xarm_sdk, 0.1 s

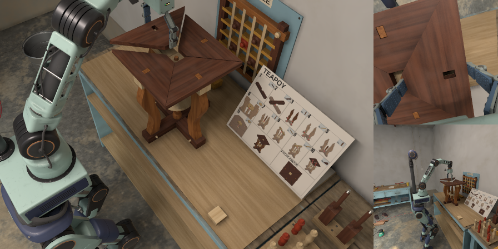R 542 132 408, -1 1 -100, -1 100 1, 134. Base. Camera -1 -705 1247, 37 46 -81, 79 -61 1
arm.set_servo_cartesian([542.4, 131.7, 407.8, 179.6, -0.6, -179.4])
arm.set_gripper_position(825)
base.move(0.0, 0.0, 0.0)

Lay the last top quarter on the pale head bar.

arm.set_servo_cartesian([543.0, 132.5, 401.8, 179.5, -0.6, -179.5])
arm.set_gripper_position(769)
base.move(0.0, -0.1, 0.0)
